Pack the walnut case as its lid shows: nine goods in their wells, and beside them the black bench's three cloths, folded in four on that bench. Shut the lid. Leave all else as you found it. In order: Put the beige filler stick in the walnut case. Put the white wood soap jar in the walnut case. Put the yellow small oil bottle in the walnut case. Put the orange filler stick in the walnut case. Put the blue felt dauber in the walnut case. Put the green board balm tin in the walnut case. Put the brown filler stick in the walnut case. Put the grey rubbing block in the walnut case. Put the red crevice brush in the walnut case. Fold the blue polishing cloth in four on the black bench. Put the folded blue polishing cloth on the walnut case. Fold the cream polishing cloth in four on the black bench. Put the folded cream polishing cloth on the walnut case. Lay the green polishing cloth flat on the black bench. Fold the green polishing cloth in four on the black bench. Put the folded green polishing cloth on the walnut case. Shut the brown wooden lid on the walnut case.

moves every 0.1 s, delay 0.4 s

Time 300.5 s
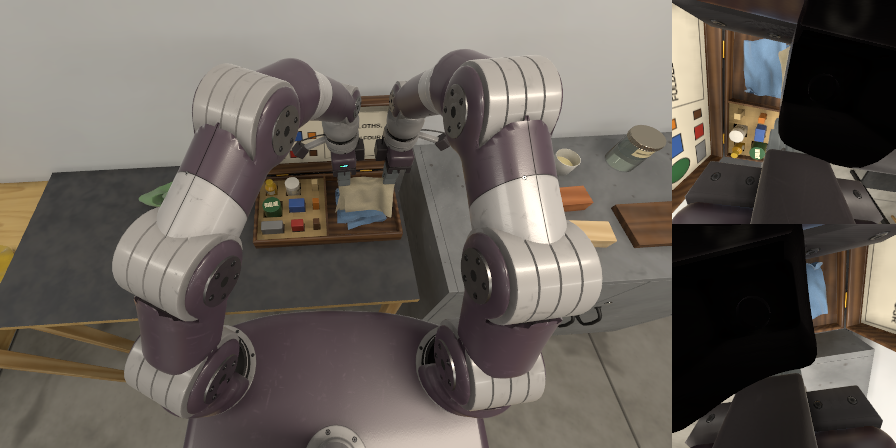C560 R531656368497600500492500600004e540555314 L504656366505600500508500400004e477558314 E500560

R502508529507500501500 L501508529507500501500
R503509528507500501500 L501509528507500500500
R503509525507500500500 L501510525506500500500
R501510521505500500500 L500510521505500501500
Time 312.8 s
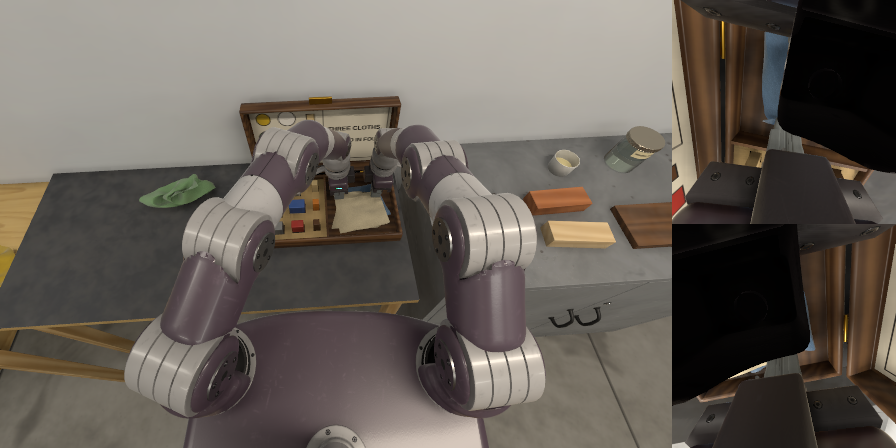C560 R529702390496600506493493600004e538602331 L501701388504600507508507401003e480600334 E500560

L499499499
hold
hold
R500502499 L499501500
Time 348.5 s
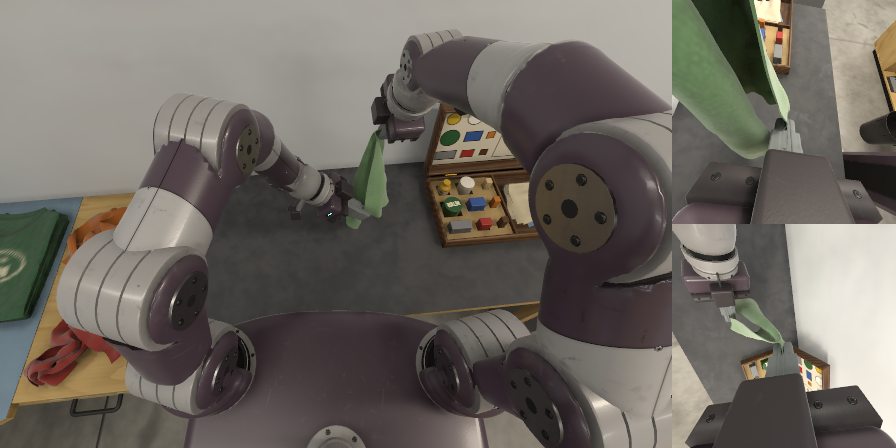C560 R523614364491591541487458590002e544538276 L517663348571570502502500400002e466564312 E500560

hold
hold
hold
hold
hold
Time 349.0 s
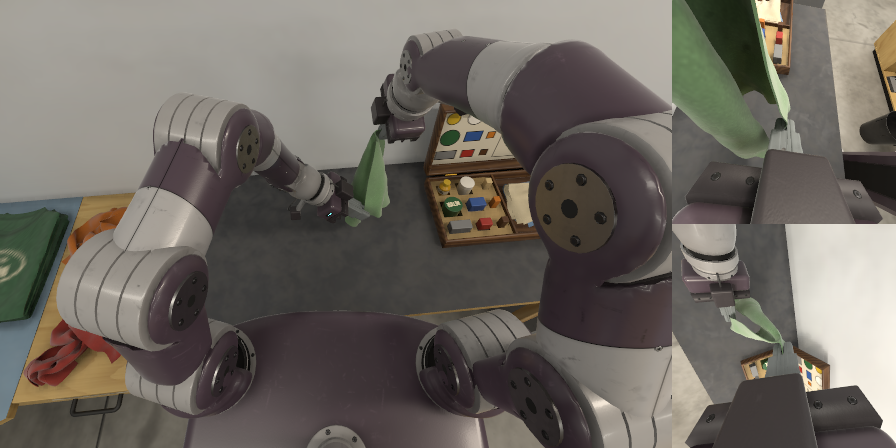C560 R523614364491591541487458590002e544538276 L517663348571570502502500400002e466564312 E500560

hold
hold
hold
hold
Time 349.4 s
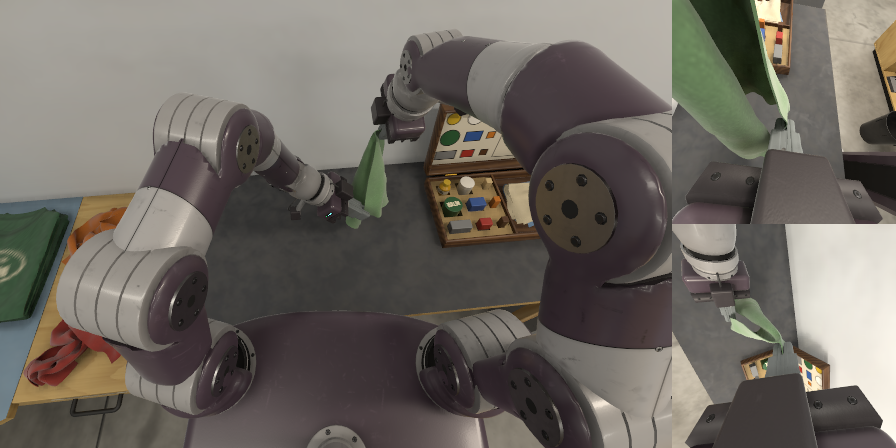C560 R523614364491591541487458590002e544538276 L517663348571570502502500400002e466564312 E500560

hold
hold
hold
hold
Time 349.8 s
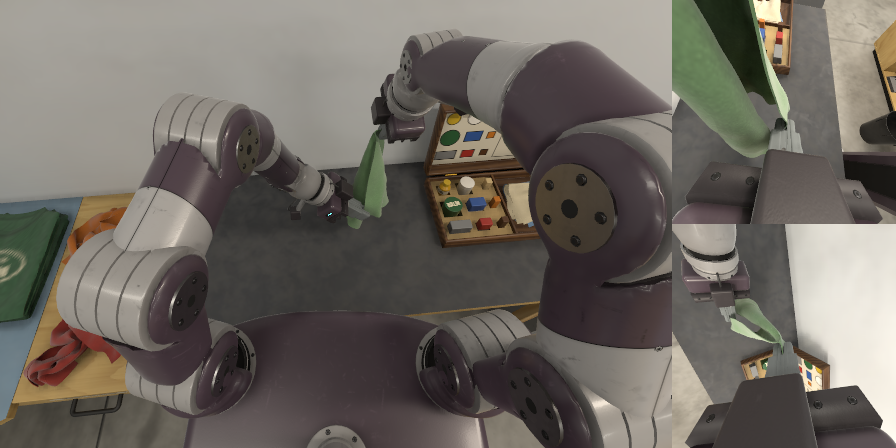C560 R523614364491591541487458590002e544538276 L517663348571570502502500400002e466564311 E500560

hold
hold
hold
hold
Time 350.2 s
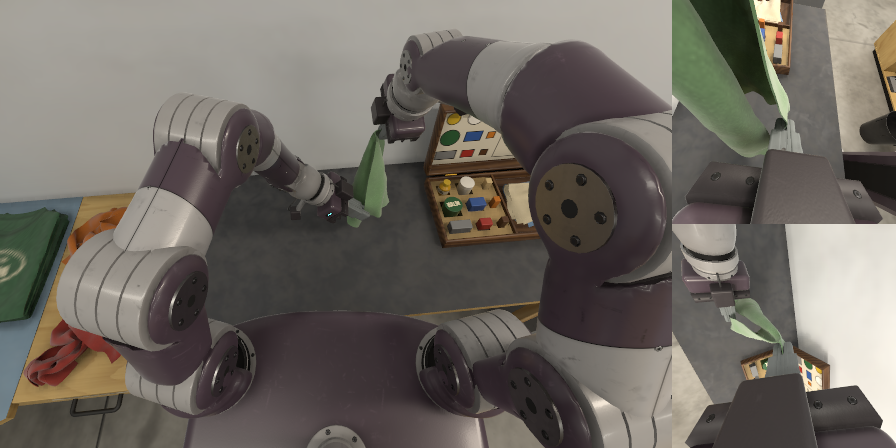C560 R523614364491591541487458590002e544538276 L517663348571570502502500400002e466564312 E500560

hold
hold
R499500501 L492494501501500502500
R497501503500501500500 L484488504502500505500
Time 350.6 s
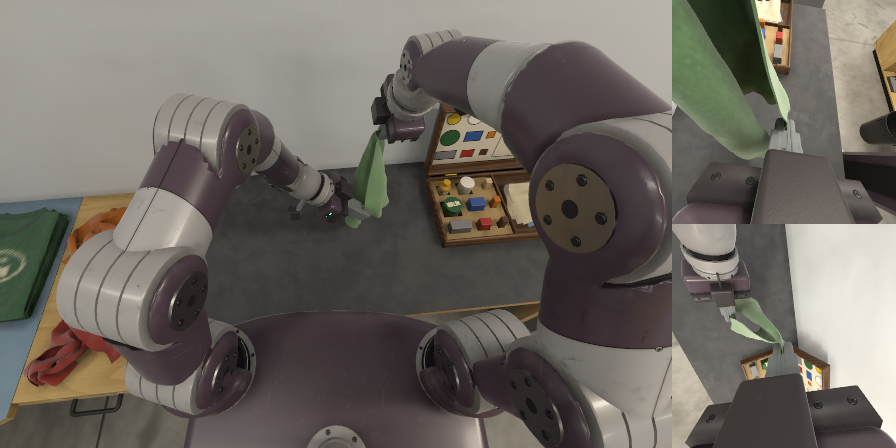C560 R523614364491591541487458590002e544538276 L517663348571570502502500400002e466564311 E500560

R496502505500502501500 L478484508502500507500
R495502507 L473481509502500508500
R495502508499501501500 L470479510502499509500
R495502507499502501500 L470478511503499509500
R496502507500502501500 L471478511503500510500
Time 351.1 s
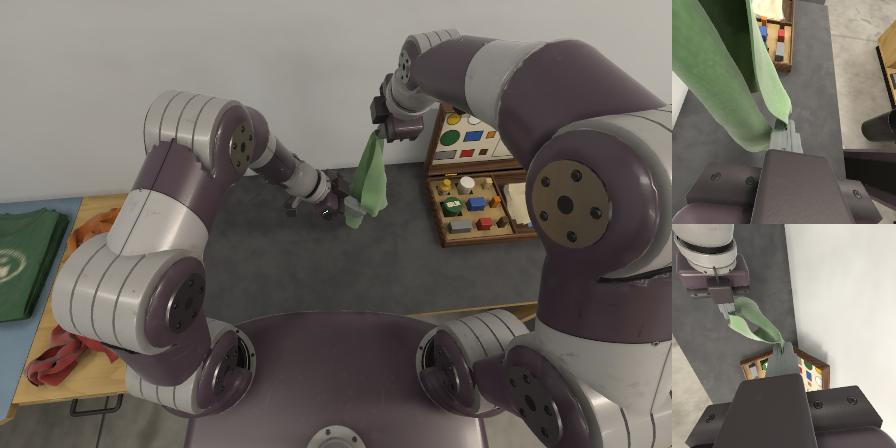C560 R523614366491591541488458590002e543538278 L512660350568573503502502400002e463560309 E500560

R495503507500502501500 L471478510502500510500
R495504507 L470478511502500510500
R495504508500501501500 L470479512503499510500
R494506508499502501500 L470481514504499510500
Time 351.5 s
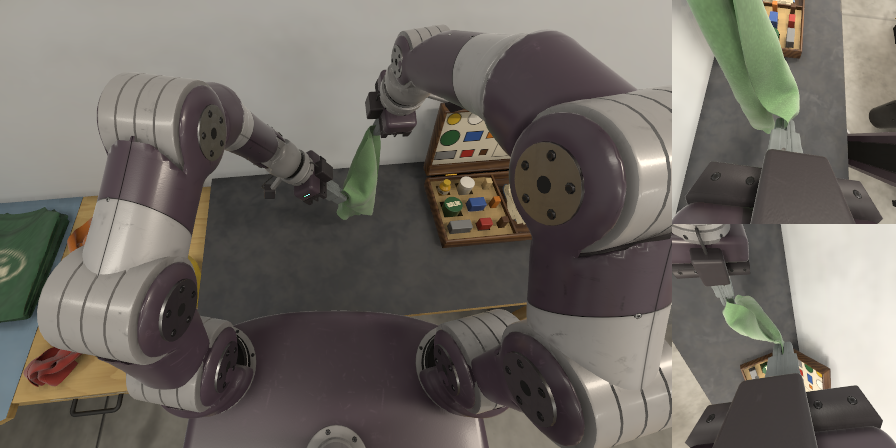C560 R521616369491591540490459591002e543539282 L501653354560580506503505400002e460553306 E500560

R494507508499502500500 L471484516504498511500
R493509509500502499500 L473488519505497513500
R493510510500503499500 L474490521507496515500
R493512510500503498500e491500518 L474491522508496516500e501498498
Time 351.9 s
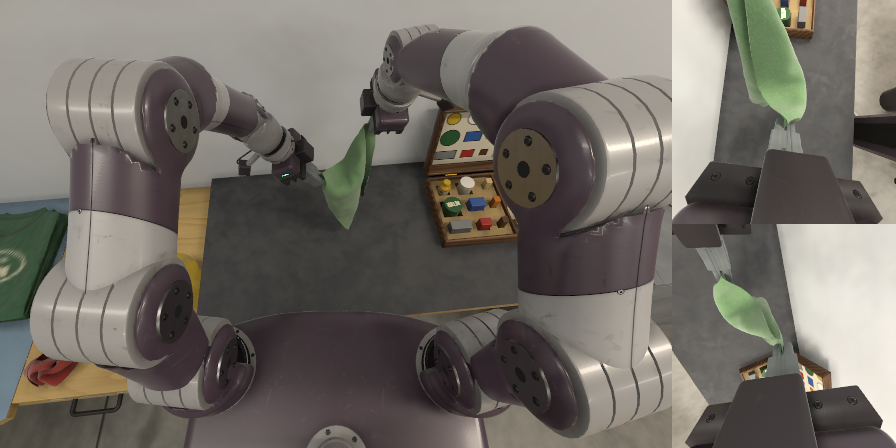C560 R519618373490591540493459591002e541540286 L489644359548587509502509400002e456547302 E500560

R492513509500502498500 L474491523509496516500
R492514510500502498500 L474491523509496516500
R493513510499502498500 L474491523508496516500
R494510510500502498500 L477492522508496515500
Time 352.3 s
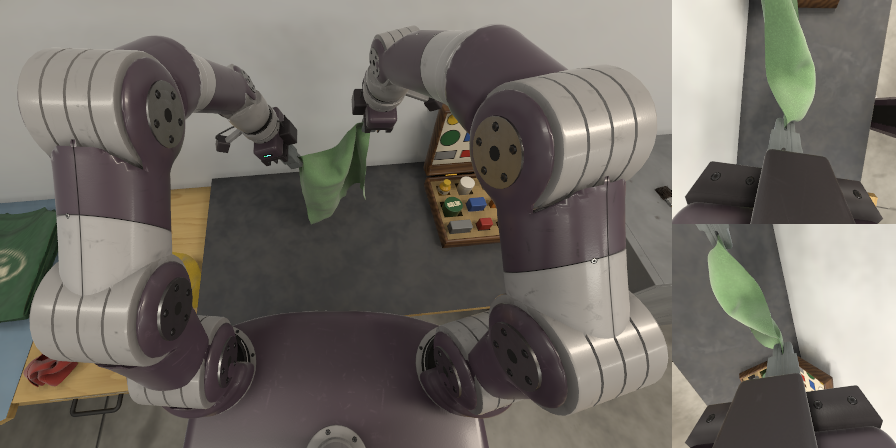C560 R516623378493592539496461592002e538543294 L475638368528594519504519402002e455544300 E500560

R495509510500502498500 L480493522508496514500
R496508511500502499500 L485495519506497512500
R497507512 L489496518504497510500
R498506515 L492497519502497508500
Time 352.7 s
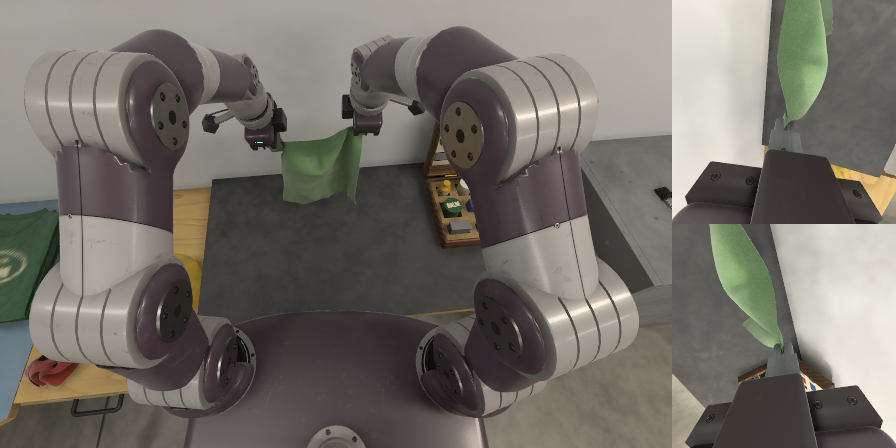C560 R513629382497592538497462592002e535546299 L465636377508595529503529404002e456545301 E500560

R499504518 L494499520501497507500
R501502520 L496500521501497507500
R502501520 L498501520501498507500
R502500517 L499500518501498506500
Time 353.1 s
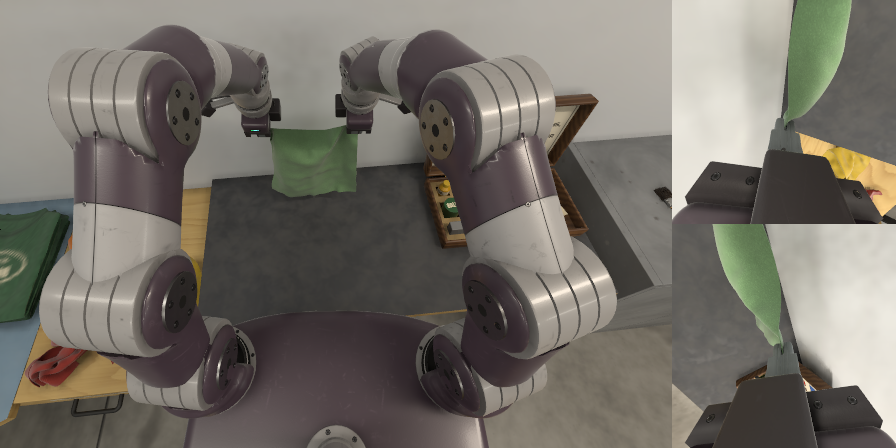C560 R511633387500593537499463593002e532550305 L458634386490593537502537407002e458547304 E500560

R501500513 L499500513501498505500
R501499507 L499499507
hold
hold
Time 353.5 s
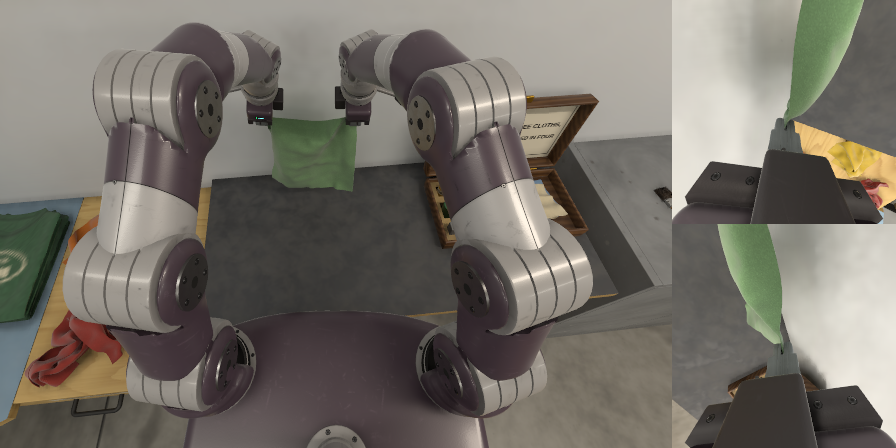C560 R511635397500593537499463593002e531556313 L456635396478591536501537407002e460554313 E500560

R500499498
hold
hold
L501499499
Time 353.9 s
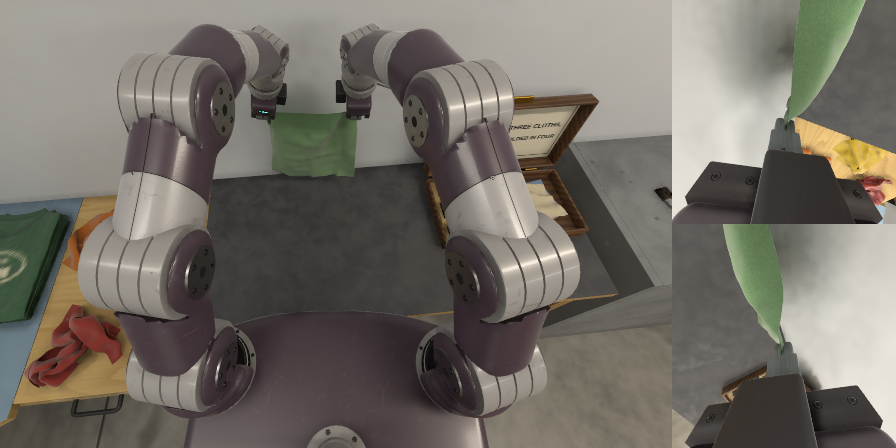C560 R511636400500593538499462593002e531557315 L455635399475590536502538407002e461555315 E500560

hold
hold
hold
hold
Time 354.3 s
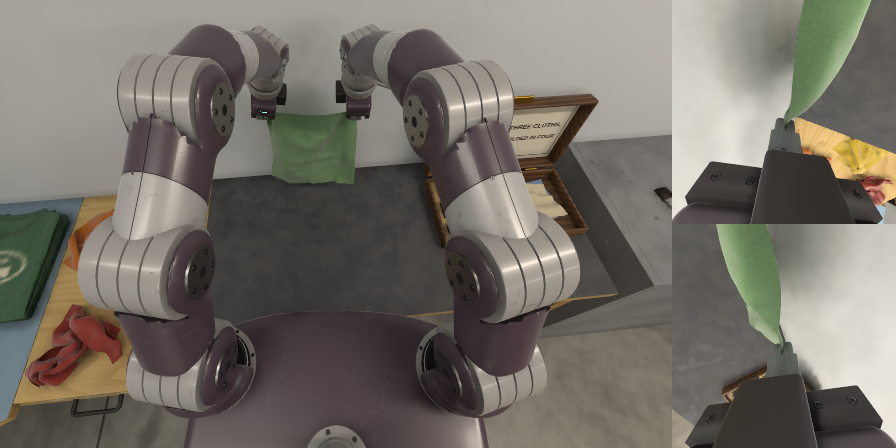C560 R511636400500593538499462593002e531557315 L455635399475590536501538407002e461555315 E500560

hold
hold
L501499499
hold
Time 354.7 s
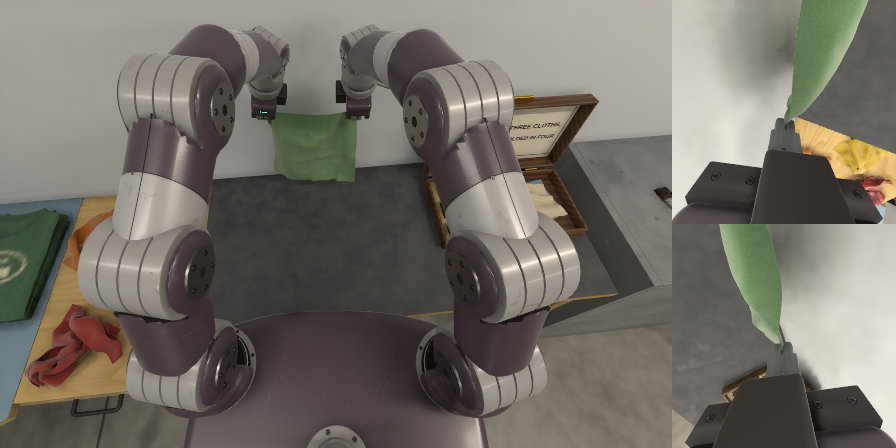C560 R511635400500593538499462593002e531557315 L455635399475590536501538407002e461555315 E500560

hold
hold
hold
hold
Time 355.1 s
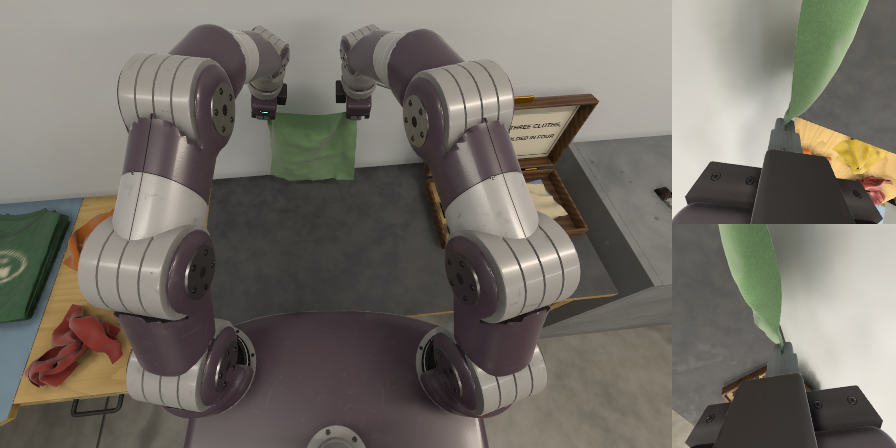C560 R511636400500593538499462593002e531557315 L456635399475590536502538407002e461555315 E500560

hold
hold
hold
hold
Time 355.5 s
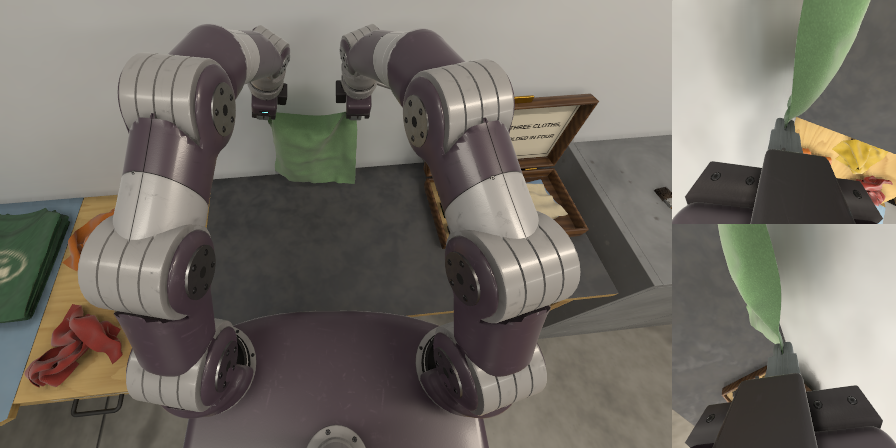C560 R511636400500593538499462593002e531557315 L456635399475590536501538407002e461555315 E500560

hold
hold
hold
hold
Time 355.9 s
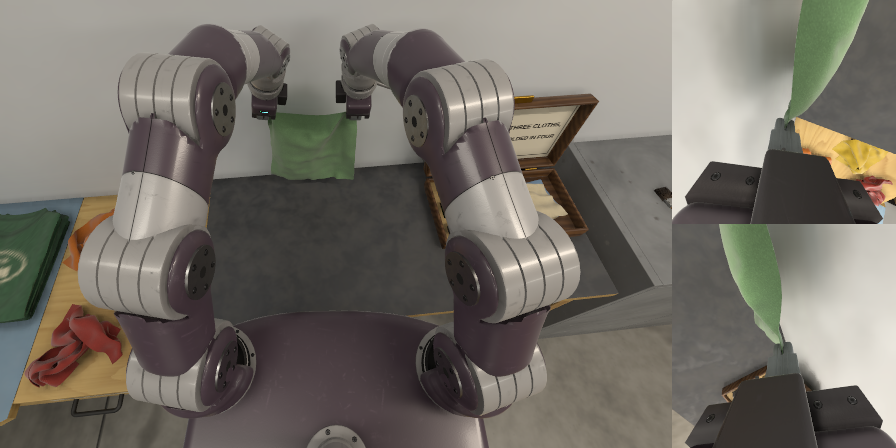C560 R511636400500593538499462593002e531557315 L456635399475590536501538407002e461555315 E500560

hold
hold
hold
hold
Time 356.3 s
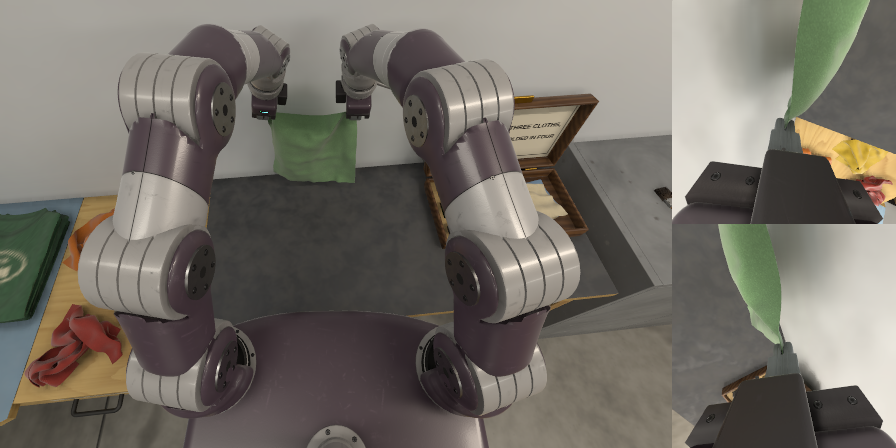C560 R511636400500593538499462593002e531557315 L456635399475590536501538407002e461555315 E500560

hold
hold
hold
hold
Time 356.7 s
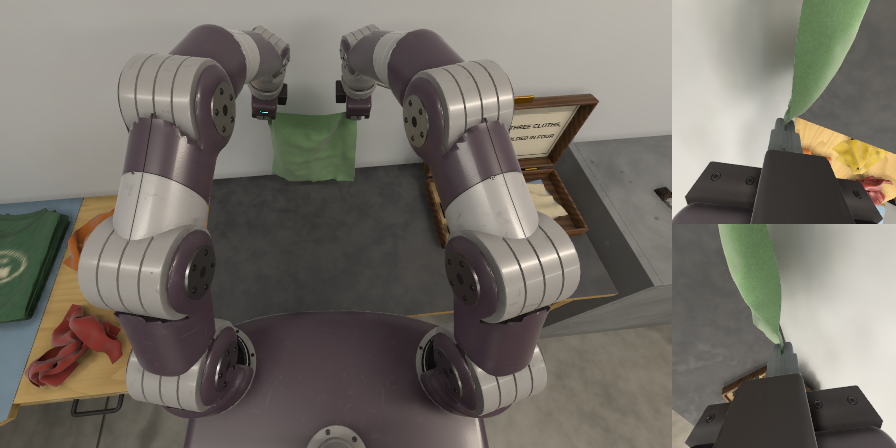C560 R511636400500593538499462593002e531557315 L456635399475590536501538407002e461555315 E500560

hold
hold
hold
hold
